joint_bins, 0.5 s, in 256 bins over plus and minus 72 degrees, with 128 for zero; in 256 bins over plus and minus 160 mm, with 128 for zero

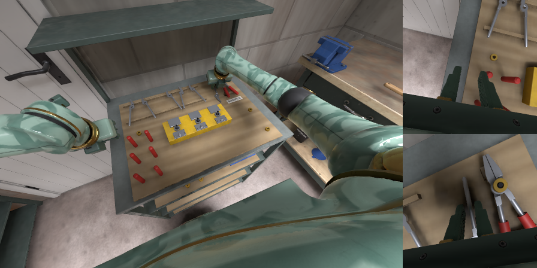R joints 68 32 -51 65 69 -86 57, 695 -310 31, 45 -5 -89, -13 -99 -1, 17. L joints 107 45 -106 131 85 -95 124, 474 167 120, 50 2 -87, 5 -100 0, 30. Torso joints 280. Base. Camera 156 -26 482, 52 -20 -83, -36 -93 0

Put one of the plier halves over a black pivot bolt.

128 128 128 128 128 129 127 0 128 128 128 128 128 128 128 69 128 128 128 128
